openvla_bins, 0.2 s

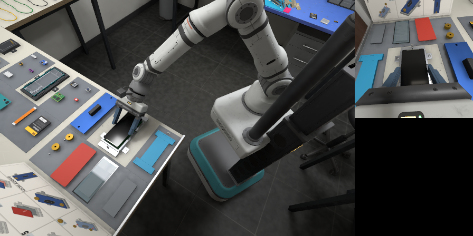R -216 34 736, -43 86 26, -84 -49 23, 72. Base. Camera 700, 7 -52 -85

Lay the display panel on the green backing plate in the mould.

128 129 129 128 128 128 156 128 128 128
